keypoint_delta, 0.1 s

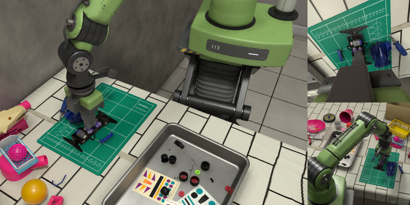R -173 598 550, 0 100 1, -79 0 62, 0. Camera 630, 1 69 73, 100 -1 0

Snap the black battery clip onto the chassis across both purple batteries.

R511470499503499495497499502
